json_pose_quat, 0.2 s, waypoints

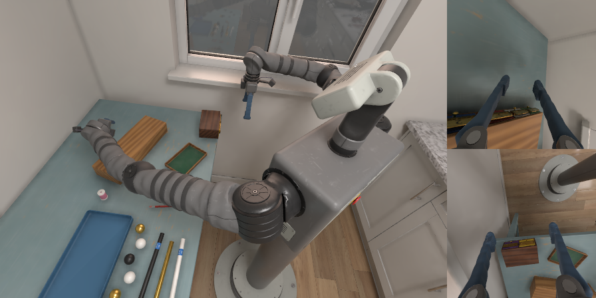R 529 -200 1003, 0 0 -100, -78 63 0, 124. L 861 381 896, 73 -26 -63, 42 -56 71, 56. Camera -80 472 1678, 50 -45 -74, -61 -79 7
{"right": {"position": [0.529, -0.200, 1.003], "rotation": [0.002, 0.430, -0.903, 0.000], "gripper": 0.124}, "left": {"position": [0.861, 0.381, 0.896], "rotation": [0.295, 0.827, 0.362, 0.312], "gripper": 0.056}}

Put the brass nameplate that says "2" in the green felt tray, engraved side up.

{"left": {"position": [0.836, 0.403, 0.907], "rotation": [0.164, 0.886, 0.332, 0.277], "gripper": 0.064}}
